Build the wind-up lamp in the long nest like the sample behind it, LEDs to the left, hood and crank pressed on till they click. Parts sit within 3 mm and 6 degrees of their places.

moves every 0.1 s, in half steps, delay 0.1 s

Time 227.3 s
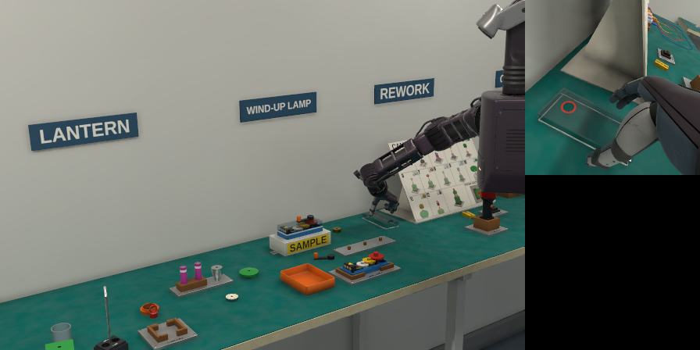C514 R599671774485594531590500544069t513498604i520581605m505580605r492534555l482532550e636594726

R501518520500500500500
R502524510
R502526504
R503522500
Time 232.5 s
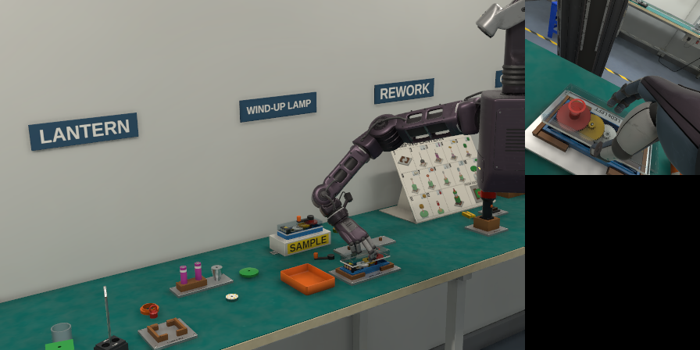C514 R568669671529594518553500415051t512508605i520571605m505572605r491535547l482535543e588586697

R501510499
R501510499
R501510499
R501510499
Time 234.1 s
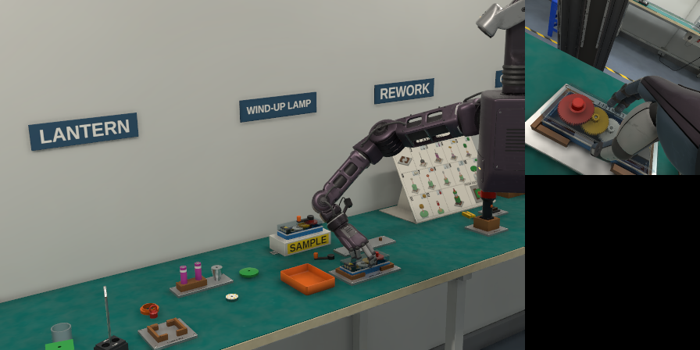C514 R568673671529594518553500415050t512508605i520571605m505571605r491536547l482535542e588590695

R501512499t503538489i498481497m499480495
R501514499
R501516499i498481497
R501520499t502537490i499482498m499482496l500500499
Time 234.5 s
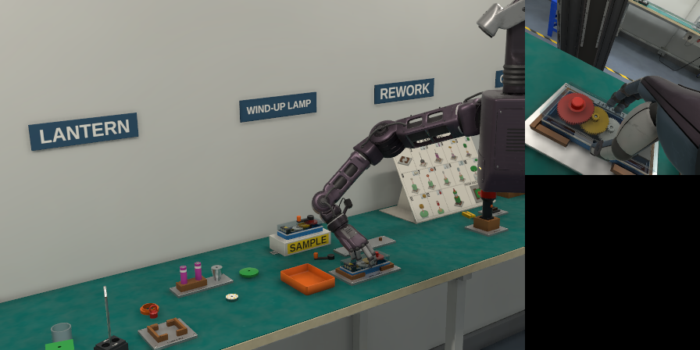C514 R568673671529594518553500415050t513508604i520571605m505571605r491536547l481535543e588591694

R501522499t502535491i498483498m500483496
R501524499t501532493i498485499m500485497
R500500500t501530494i498486499m499486498
hold
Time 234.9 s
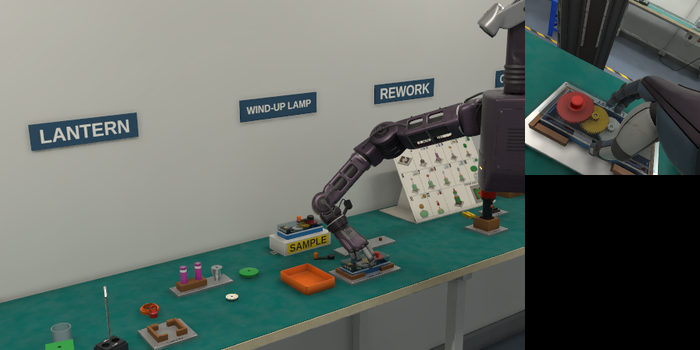C514 R568674670529594518554500416050t515508604i521570605m506570604r491536547l481535542e588591694

Rm499486497
hold
hold
hold
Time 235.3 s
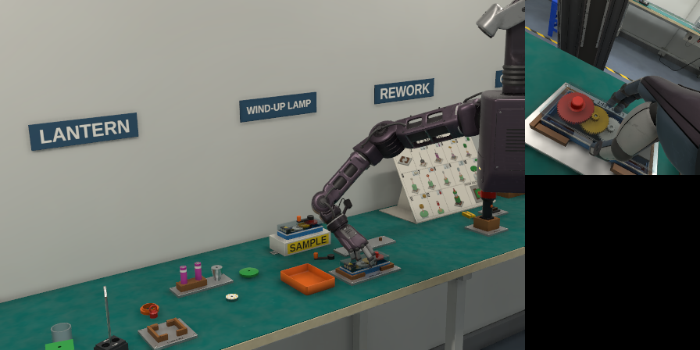C514 R568673671529594518553500415050t514508604i521571605m506571605r491536547l481535542e588591694

R500500497t502532493i498484498m499484497
hold
hold
R501500499
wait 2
R500500497
hold
R501498499
hold
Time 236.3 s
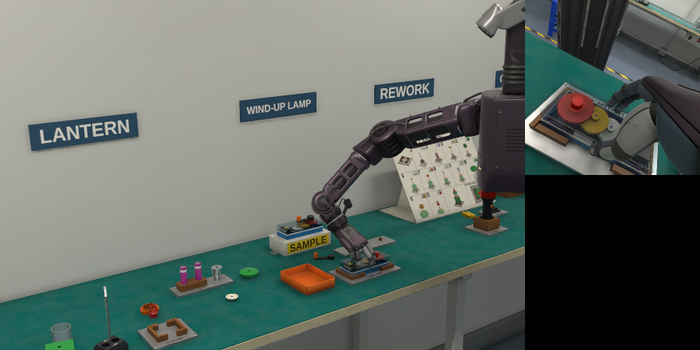C514 R568673671529594518553500415050t514508604i520571605m506571605r491536547l481535542e588590694

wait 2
Rt502529494i499486498m500485497
Rt501513499i500494500m500493499
Rt500499500i500501500m500501500
Rt500497500i500503500m500503500
Rt500496500i500505500m500505500
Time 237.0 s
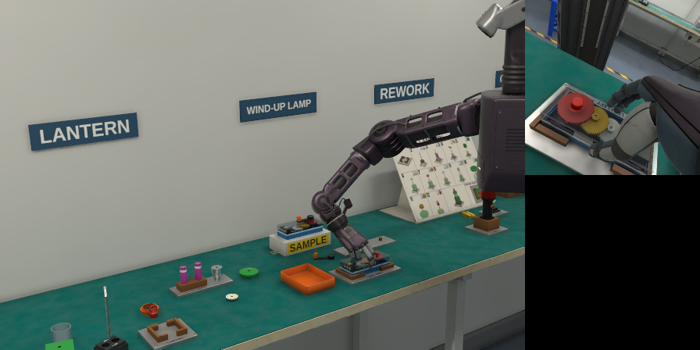C514 R568673671529594518553500415053t514506604i520572605m506572605r491536547l481535542e588590694

Rt500491500i500509500m500508500r500500501l500500502
Rt499494500i500505500m500505500r500500503l500499502
Rt499497500i500501500m500502500r500499503l501498505
Rt499501500r500498506l501499503
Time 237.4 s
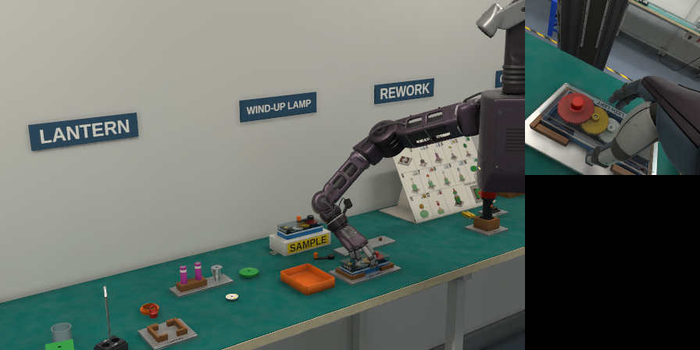C514 R568673671529594518553500415068t513499605i520579606m506579605r492536549l481534544e588590694

R501490499500502500500t500502500r500499503l501499503
R503474500499504501500r500500503l501499502
R497462509497514506500t500501500r500500502l501499502
R489458520497528509500
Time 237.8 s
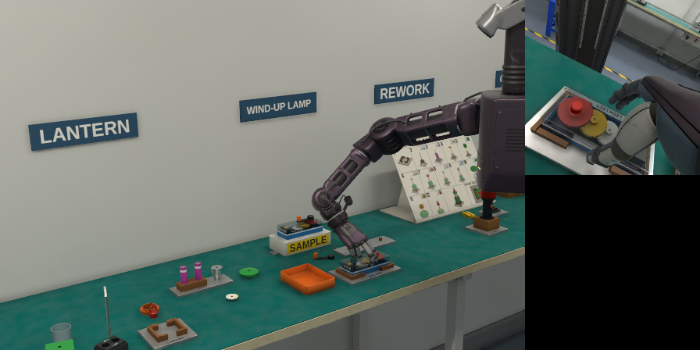C514 R568670671529594517552500414065t513501605i520578606m506578605r492535553l482532548e588588696

R482464533496536510500l500500501
R478472540495538511500r500500501
R476482543496538513500
R473488543497540511500r500499501l500501501
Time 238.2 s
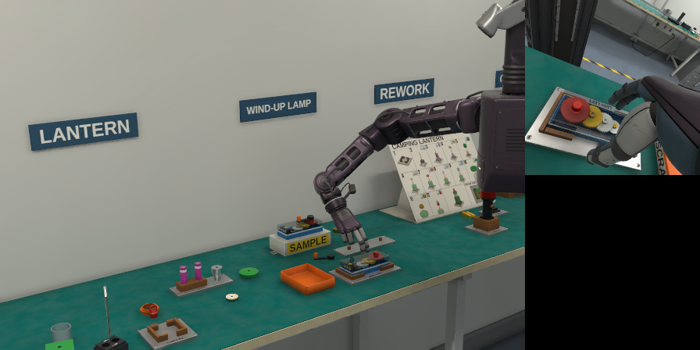C514 R563663679524597507526500403065t513501605i520578606m506578605r492534555l482532549e595583707

R471492545499540513500
R473496546499538513500
R474498545499538513500
R474500545500538514500
